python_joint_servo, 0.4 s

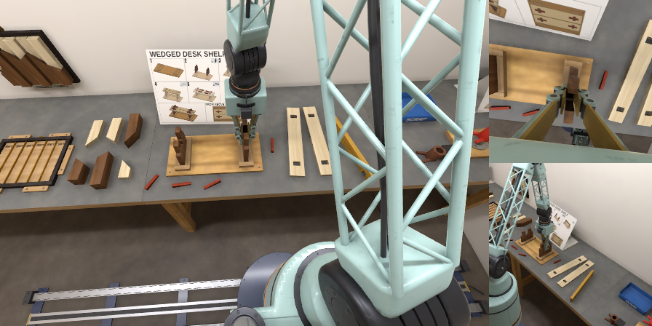R joints -18 36 133 -2 11 20, 556 167 105, 0 -1 -100, 0 -100 1, 17. Torso joints 227. Base. Camera 47 205 780, 51 -4 -86, -7 -100 0
arm.servo_j([-0.311, 0.624, 2.321, -0.027, 0.198, 0.342])
arm.gripper.move(0.017)
torso.move(0.227)
base.move(0.000, 0.000, 0.000)

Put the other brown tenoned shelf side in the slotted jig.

arm.servo_j([-0.311, 0.634, 2.322, -0.030, 0.187, 0.345])
arm.gripper.move(0.009)
